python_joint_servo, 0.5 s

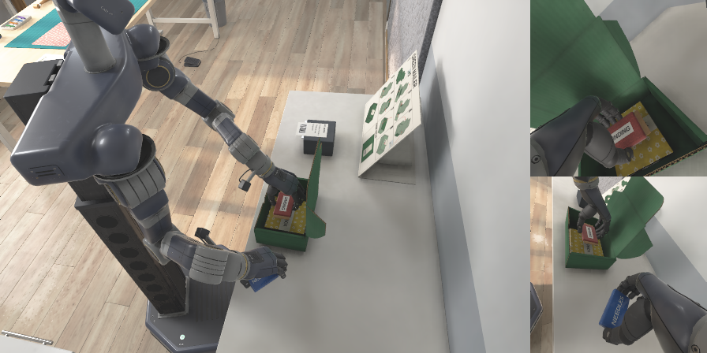R joints 54 -4 -4 127 38 -109 -61, 304 -298 125, 0 0 -100, 88 47 0, 71, tips 15 4 124, 21 90 126, 4 90 125, -12 90 121, -28 87 109. L joints 20 32 -83 103 5 -79 49, 404 -51 78, 0 0 -100, -93 37 0, 51, tips 15 -10 124, 21 -76 125, 4 -77 125, -12 -77 122, -28 -72 110. Torso joints 631. Base. Camera 338 -734 973, 1 67 -74, 99 -11 -8
right.servo_j([0.943, -0.065, -0.067, 2.210, 0.671, -1.910, -1.061])
right.gripper.move(0.071)
right.move_thumb(0.015, 0.004, 0.124)
right.move_index(0.021, 0.090, 0.126)
right.move_middle(0.004, 0.090, 0.125)
right.move_ring(-0.012, 0.090, 0.121)
right.move_little(-0.028, 0.087, 0.109)
left.servo_j([0.344, 0.558, -1.456, 1.791, 0.086, -1.385, 0.856])
left.gripper.move(0.051)
left.move_thumb(0.015, -0.010, 0.124)
left.move_index(0.021, -0.076, 0.125)
left.move_middle(0.004, -0.077, 0.125)
left.move_ring(-0.012, -0.077, 0.122)
left.move_little(-0.028, -0.072, 0.110)
torso.move(0.631)
base.move(0.000, 0.000, 0.000)

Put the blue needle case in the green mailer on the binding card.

right.servo_j([0.944, -0.069, -0.065, 2.211, 0.672, -1.910, -1.064])
right.gripper.move(0.056)
right.move_thumb(0.014, 0.017, 0.124)
right.move_index(0.021, 0.083, 0.126)
right.move_middle(0.004, 0.087, 0.125)
right.move_ring(-0.012, 0.088, 0.121)
right.move_little(-0.028, 0.086, 0.109)
left.servo_j([0.398, 0.509, -1.534, 1.701, 0.029, -1.262, 0.872])
left.gripper.move(0.036)
left.move_thumb(0.016, -0.022, 0.123)
left.move_index(0.021, -0.068, 0.124)
left.move_middle(0.004, -0.072, 0.124)
left.move_ring(-0.012, -0.078, 0.121)
left.move_little(-0.027, -0.072, 0.110)
